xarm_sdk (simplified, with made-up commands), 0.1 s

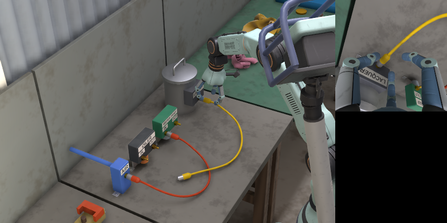R 526 -253 102, 16 -1 -99, -14 99 -3, 56, tips 0 -36 146, 30 18 146, -30 19 146. Base. Camera -289 1318 1347, 44 -67 -60, -86 -52 -5
arm.set_servo_cartesian([526.4, -253.0, 101.9, -178.2, 9.1, -171.5])
arm.set_gripper_position(333)
arm.move_thumb(0.0, -36.4, 146.5)
arm.move_index(30.2, 18.4, 146.1)
arm.move_middle(-30.4, 18.8, 146.1)
base.move(0.0, 0.0, 0.0)

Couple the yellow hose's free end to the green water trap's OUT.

arm.set_servo_cartesian([503.6, -205.1, 117.9, -178.3, 8.4, -167.0])
arm.set_gripper_position(349)
arm.move_thumb(0.0, -37.6, 146.4)
arm.move_index(32.0, 19.0, 145.9)
arm.move_middle(-32.3, 18.9, 145.8)
base.move(0.2, 0.0, 0.0)
